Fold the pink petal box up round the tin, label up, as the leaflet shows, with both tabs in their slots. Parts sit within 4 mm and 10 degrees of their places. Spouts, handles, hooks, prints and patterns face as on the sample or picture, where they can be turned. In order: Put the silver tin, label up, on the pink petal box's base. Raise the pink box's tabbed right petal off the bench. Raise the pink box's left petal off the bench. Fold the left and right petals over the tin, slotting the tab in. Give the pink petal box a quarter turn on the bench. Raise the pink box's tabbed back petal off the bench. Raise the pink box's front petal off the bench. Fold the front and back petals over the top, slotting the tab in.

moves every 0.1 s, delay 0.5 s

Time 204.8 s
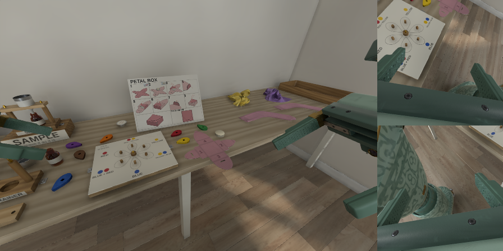C532 R539534285420559487495516599110e612560261 L421545313564563543561491422110e369570252 E515532

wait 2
L500500501
L501500504500500499500
R500499499 L502500507500499498500
R500499499 L503501510500499497500e503504507
L503501514500499496500e504506510
L504502517500498495500e505506510
L506502519500498495500e505505511
L508503521500498495500e506505513
L509504524500498495500e506505515
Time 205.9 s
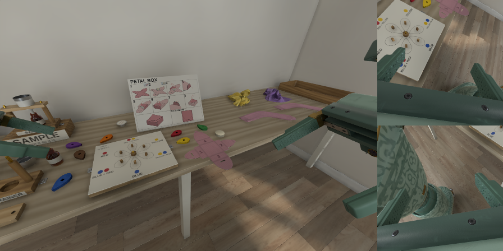C532 R539534285420559487495516599110e612560261 L422545314565562543562490422110e369570253 E515532

L511504528499497494500e507505517
L514504530499497494500e508505519
L517504530500498494500e509504519
L520505529499499494500e511504522
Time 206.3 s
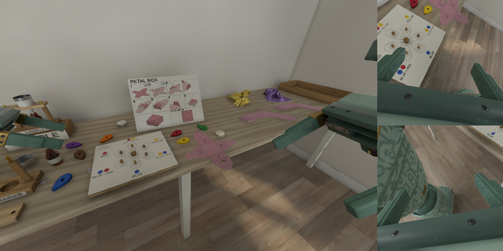C532 R539534285420559487495516599110e612560261 L424546322568558544562485423110e371572257 E515532

L525505526497501494500e512503524
L531505524496503494500e513501525
L535505522496504494500
L537505522495504495500
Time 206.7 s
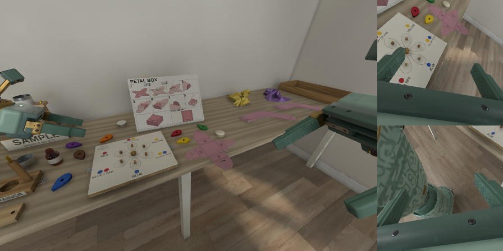C532 R539534285420559487495516599110e612560261 L429548333572553545563479425110e374574264 E515532

L539506521495504496500e515495527
L540506520496504498500e515492526
L540506519496504499500e515489526
L540506518496503500500e515486526
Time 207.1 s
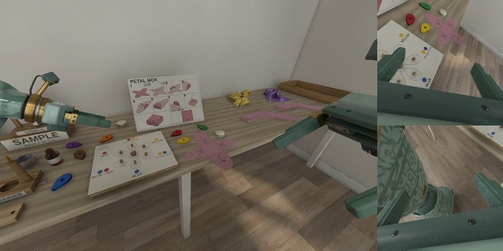C532 R539534285420559487495516599110e612560261 L439550345577549542560470425110e378574274 E515532

L538507517496502502500e514484524
L536507517497501504500e514481523
L533508516498500505500e513479521
L529509516499499506500e512477519
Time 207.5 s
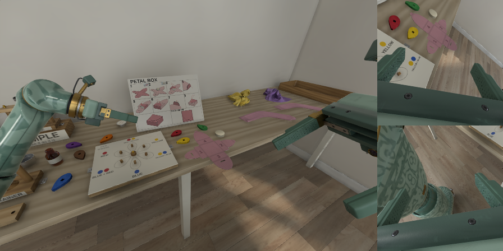C532 R539534285420559487495516599110e612560261 L456553354582547533553462424110e385572286 E515532

L524509517500498507500e512475517
L518508518500497507500e511473515
L512507519501496508500e510472513
L506507520502495509500e508471510
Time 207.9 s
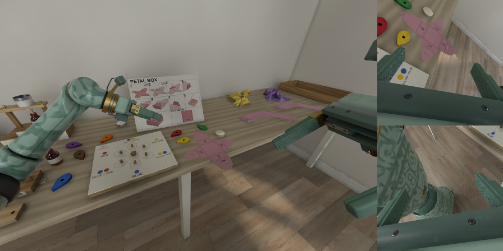C532 R539534285420559487495516599110e612560261 L473556362581552527551459424110e391565297 E515532

L501506521503494509500e507472508
L495503522503493509500e507473506
L490501523504493509500e506473504
L486498523505493508500e504473502
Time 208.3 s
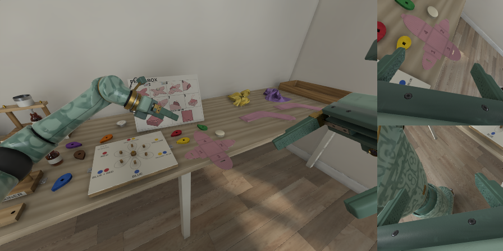C532 R539534285420559487495516599110e612560261 L484561369575560527556463426110e397554305 E515532

L482497523505492508500e503474500
L480495522505492508500e503476499
L478492520505492507500e502477498
L478491517504493506500e501480497
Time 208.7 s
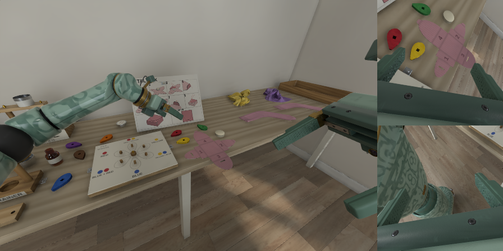C532 R539534285420559487495516599110e612560261 L485564379564568535567474430110e400542308 E515532

L479491513503494505500e501484498
L481491510502494504500e501483497
L483491508501494504500e502484497
L486492507501495503500e502488498
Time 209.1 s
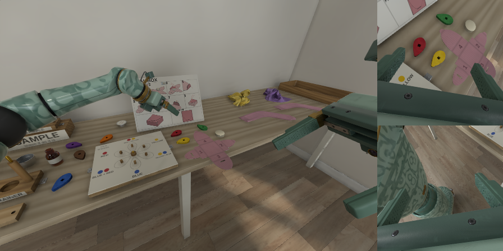C532 R539534285420559487495516599110e612560261 L478563389551572546576487436110e402532309 E515532

L488494505501497502500e501490498
L491495504501498502500
L494495502
L497498500500499500500
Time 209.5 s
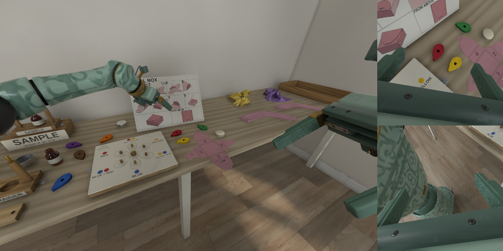C532 R539534285420559487495516599110e612560261 L469560395540574554583496444110e402523308 E515532

hold
hold
hold
hold
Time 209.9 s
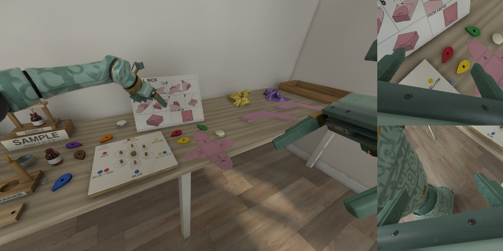C532 R539534285420559487495516599110e612560261 L463557398535574557586500448110e403519307 E515532

hold
L500499499
L500499498
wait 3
R499500500500501499500
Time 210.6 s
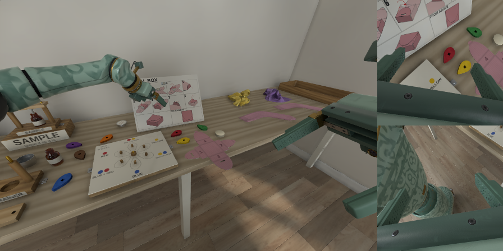C532 R539534285420559487495516599110e612560261 L463557399534574558586500449110e403519307 E515532

R498501502499503498500
R495504506497506495500e502491502
R492507512495511492500e504484502
R491509517493516489500e505478501
R492512521492520487500e506474500
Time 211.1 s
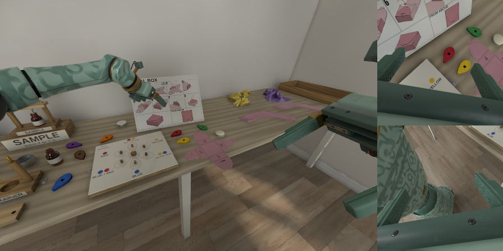C532 R539534286420559487496516599110e612560261 L463557398534574558586500449110e403519307 E515532

R495515525492525486500e507470499
R500517529493529486500e508467496
R505518532494533487500e508464493
R513518534496536488500e508463490
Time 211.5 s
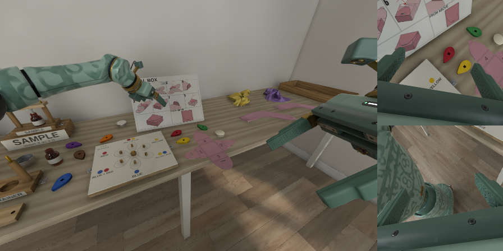C532 R536537289425565493509521597110e613557261 L463557398534574558586500449110e403519306 E515532

R521517535498539490500e508463487
R529515535500539492500e508465484
R535511533502539495500e507466482
R539508529504537497500e507469480
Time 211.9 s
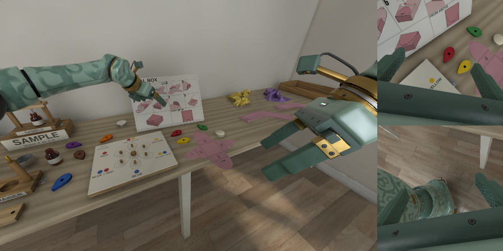C532 R535544301441580510549526583110e616544261 L463557398534574558586500449110e403519306 E515532

R542505525506535499500e506473480
R543502521506531501500e505477479
R540499517506527502500e504480481
R535498512506522502500e503483483
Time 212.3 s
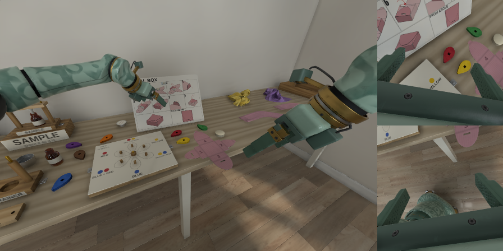C532 R545551316466587535589518542110e619529256 L463557398534574558586500449110e403519306 E515532

R529499509505518502500e504489485
R521497506504513502500e502492490
R512498502503507501500e501495494
R506499500502503500500
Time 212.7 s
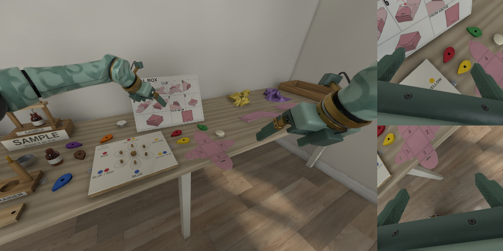C532 R563554327488584553599516497110e621518248 L463557399534574558586500449110e403520307 E515532

hold
hold
hold
hold
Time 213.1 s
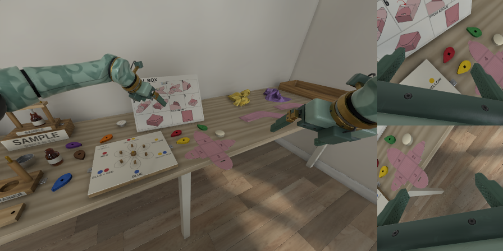C532 R574552330499580560595521475110e622512242 L463556398534574558586500449110e403519307 E515532

hold
hold
R499499499
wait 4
B501499502
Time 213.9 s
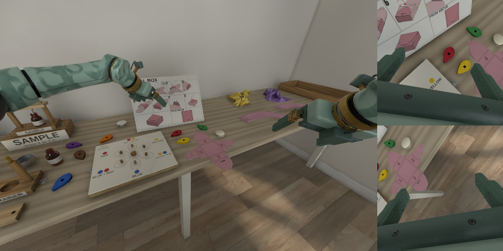C532 R575552330500579561594521474110e623512241 L463557398534574558586500449110e403519307 E515532

B503498504
B505498506
B507497509
B509496511
B511495513
B512494515
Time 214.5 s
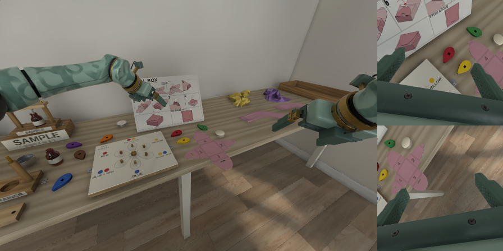C532 R574552330500579561594521474110e623511241 L463557398534574558586500449110e403519307 E515532

B514493518
B515493519
B517492521
B518492523
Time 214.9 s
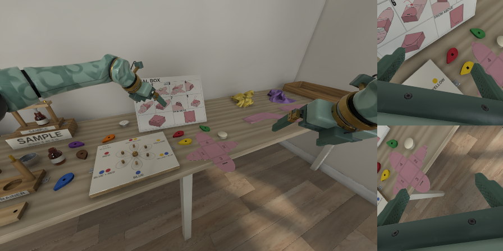C532 R575552330500579561594521474110e623511241 L463557398534574558586500449110e403519307 E515532

B519491524
B520491525
B521490527
B521490527
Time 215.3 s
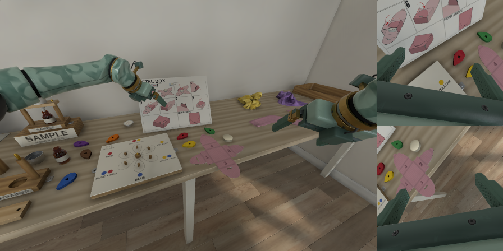C532 R574552330500579561594521474110e623512241 L463557398534574558586500449110e403519307 E515532

B522489528
B523489528
B523489529
B523490529
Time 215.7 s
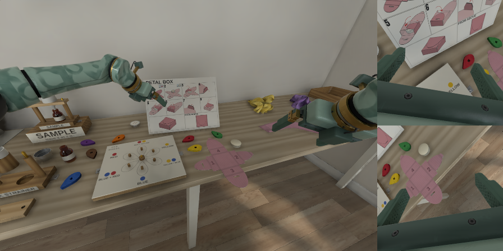C532 R574552330500579561594521474110e623512241 L463557398534574558586500449110e403519307 E515532

B523490529
B523490528
B522490528
B522490528
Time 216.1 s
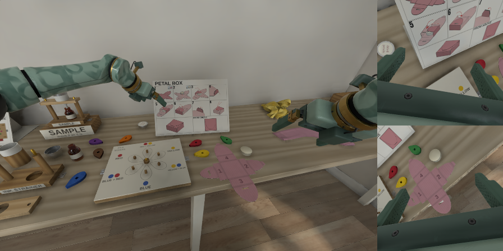C532 R574552330500579561594521474110e623511241 L463557398534574558586500449110e403519307 E515532

B521490527
B520490526
B520490525
B518491523
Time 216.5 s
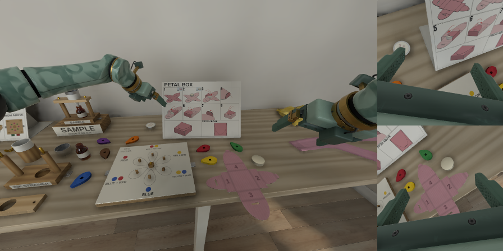C532 R574552330500579561594521474110e623511241 L463557398534574558586500449110e403519307 E515532

B517492521
B516493520
B515494518
B513494516
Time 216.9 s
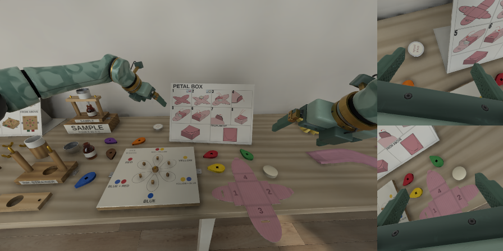C532 R574552330500579561594521474110e623511241 L463557398534574558586500449110e403519307 E515532

B511494514
B509495512
B507497510
B506497508
